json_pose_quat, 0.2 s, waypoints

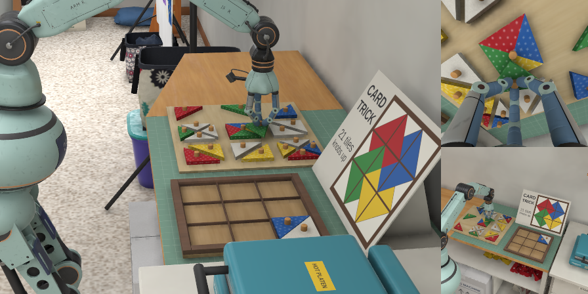R 632 -33 52, 0 0 -100, 85 53 0, 8, tips 0 -12 146, 11 6 146, -10 6 146. Base. Camera 242 -1875 842, 14 90 -42, 99 -14 2
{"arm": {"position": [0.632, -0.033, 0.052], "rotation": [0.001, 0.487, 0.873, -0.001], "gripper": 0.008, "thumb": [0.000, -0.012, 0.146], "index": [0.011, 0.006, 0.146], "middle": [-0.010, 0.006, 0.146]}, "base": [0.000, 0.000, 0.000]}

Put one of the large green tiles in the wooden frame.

{"arm": {"position": [0.630, -0.039, 0.071], "rotation": [0.001, 0.479, 0.878, -0.001], "gripper": 0.000, "thumb": [0.000, 0.002, 0.138], "index": [-0.008, -0.004, 0.134], "middle": [0.008, -0.005, 0.134]}}
